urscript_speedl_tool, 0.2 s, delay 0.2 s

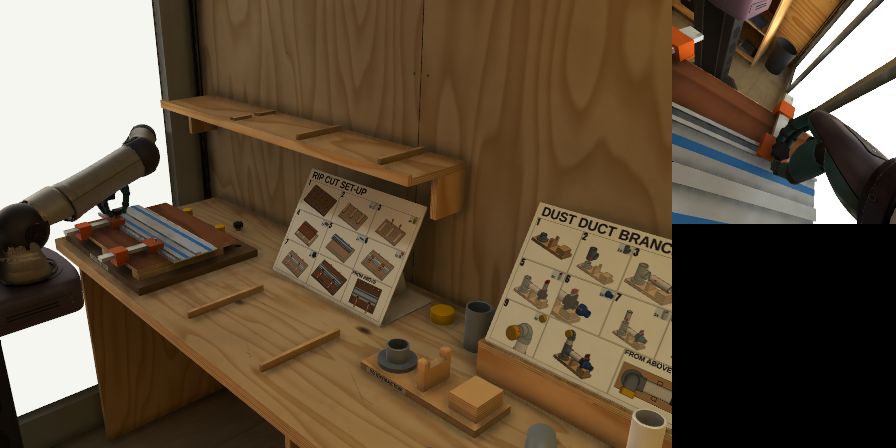R -667 710 1893, 0 100 0, -81 0 -58, 26, tips 15 25 125, 24 66 126, 7 66 125, -10 40 66, -21 39 60. Base. Camera 811, 0 37 93, 100 1 0

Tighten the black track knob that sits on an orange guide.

speedl(in_tool([0.000, 0.003, 0.003, -0.03, 0.02, 1.41]), a=5)
rq_move(228)
set_thumb([0.000, 0.000, 0.000])
set_index([0.000, 0.000, 0.000])
set_middle([0.000, 0.000, 0.000])
set_ring([0.000, 0.000, -0.008])
set_little([0.000, 0.000, 0.000])
set_base([0.000, 0.000, 0.00])
